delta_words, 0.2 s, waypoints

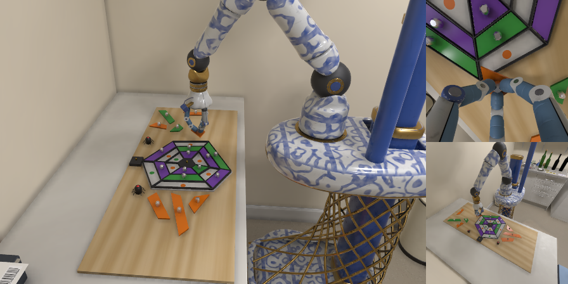R -40 602 1103, 1 100 0, -51 0 86, 8, tips 0 -11 146, 11 7 146, -10 6 146. Base. Camera 675, 1 51 86, 100 -2 0

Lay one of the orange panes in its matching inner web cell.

R left 27 down 1 near 57 cw 5 close 8t500508496i491495495m510492494 B500500500
